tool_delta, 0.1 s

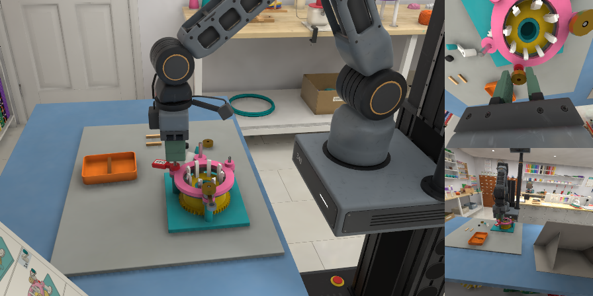R -83 447 728, 0 100 0, 10 0 -100, 27. Base. Camera 573, 1 52 86, 100 -3 0

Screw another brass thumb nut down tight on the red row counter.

R500500502500500500473
